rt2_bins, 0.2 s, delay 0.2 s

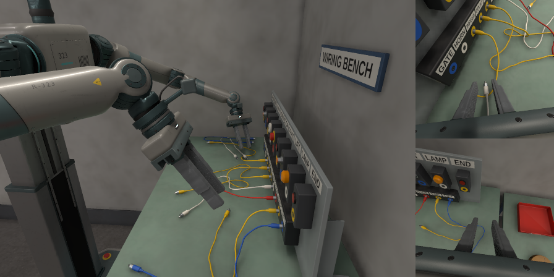R 623 -388 320, 57 1 -82, 1 -100 0, 34. L 694 397 67, 26 -53 -81, -89 -45 1, 34. Base. Camera 667 -794 607, -13 91 -38, 99 12 -3

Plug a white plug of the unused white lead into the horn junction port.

0 128 128 128 128 128 128 187 128 128 128 128 128 128 186 128 128 128
